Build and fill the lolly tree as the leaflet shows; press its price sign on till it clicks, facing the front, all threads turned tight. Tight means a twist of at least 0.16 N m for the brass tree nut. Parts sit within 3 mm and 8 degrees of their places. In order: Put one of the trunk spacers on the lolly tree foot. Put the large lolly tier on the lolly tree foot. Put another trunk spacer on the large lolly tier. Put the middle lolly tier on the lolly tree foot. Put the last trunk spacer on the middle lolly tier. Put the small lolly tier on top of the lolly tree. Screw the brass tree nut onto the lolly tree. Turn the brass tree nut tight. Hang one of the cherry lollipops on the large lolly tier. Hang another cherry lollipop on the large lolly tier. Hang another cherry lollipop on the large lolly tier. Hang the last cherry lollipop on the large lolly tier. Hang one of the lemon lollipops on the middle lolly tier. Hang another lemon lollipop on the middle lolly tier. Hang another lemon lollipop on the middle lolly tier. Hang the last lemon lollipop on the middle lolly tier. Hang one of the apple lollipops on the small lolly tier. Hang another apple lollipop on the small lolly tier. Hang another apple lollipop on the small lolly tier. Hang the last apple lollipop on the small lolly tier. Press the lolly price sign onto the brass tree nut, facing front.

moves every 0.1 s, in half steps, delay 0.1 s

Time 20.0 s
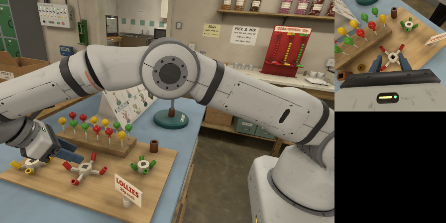C524 R445588356555571544562500422048e501521335

R494514487
R498506495
hold
hold
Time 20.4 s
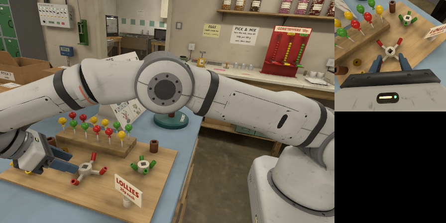C524 R443590353555571544562500422048e500523334

hold
R500500500
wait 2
R505506504
R512514509
R518524515
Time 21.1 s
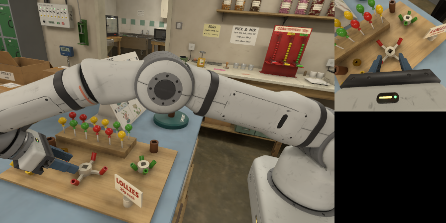C524 R444591354555571544562500422048e500522334

R523528519
R523530519
R521526517
R515520512
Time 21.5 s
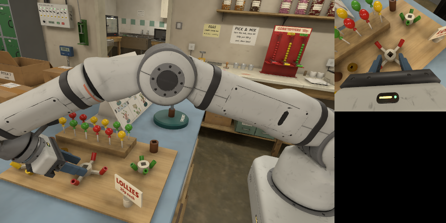C524 R448597357555571544562500422048e501519336

R512512509
R505506504
R502502501
hold
